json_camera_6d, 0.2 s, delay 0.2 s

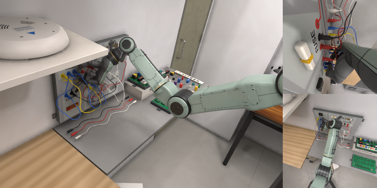R -289 -89 967, -96 10 -28, -5 87 50, 0, tips 21 43 129, 25 67 131, 8 54 76, -13 51 68. Base. Camera 790, 13 -82 -55
{"arm": {"position": [-0.289, -0.089, 0.967], "rotation": [-0.292, -0.490, 0.821, -0.053, 0.866, 0.498], "gripper": 0.000, "thumb": [0.021, 0.043, 0.129], "index": [0.025, 0.067, 0.131], "middle": [0.008, 0.054, 0.076], "ring": [-0.013, 0.051, 0.068]}, "base": [0.000, 0.000, 0.000]}

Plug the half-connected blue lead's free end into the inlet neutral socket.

{"arm": {"position": [-0.294, -0.092, 0.970], "rotation": [-0.291, -0.490, 0.822, -0.052, 0.866, 0.498], "gripper": 0.000, "thumb": [0.026, 0.068, 0.113], "index": [0.030, 0.043, 0.115], "middle": [0.008, 0.054, 0.076], "ring": [-0.014, 0.051, 0.067]}, "base": [0.000, 0.000, 0.000]}
